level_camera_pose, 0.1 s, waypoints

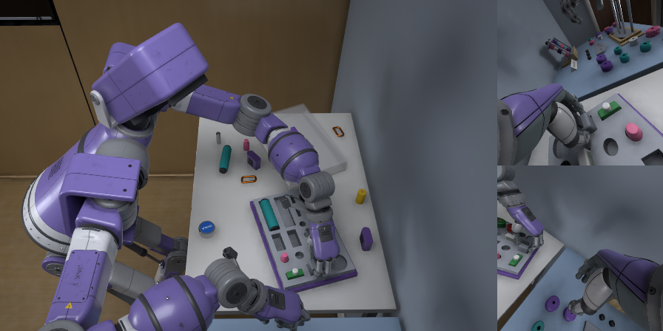R 64 949 401, 0 100 0, 100 0 1, 44, tips 15 17 125, 24 76 125, 6 76 126, -10 40 66. L 177 1085 607, -1 100 -3, -26 2 97, 28, tips 15 -24 124, 24 -67 125, 6 -67 125, -10 -43 56. Base. Camera 1141, 0 75 66, 100 0 0
R516737350500600500600500501044t500500500i500500500m500500500r500500500 L544771402499600497474502597028t500500500i500500500m500500500r500500500 B500500500

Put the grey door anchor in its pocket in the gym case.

Rr500501499 L544772402499600497474502597014t501488498i499505499m500505498 B500501500
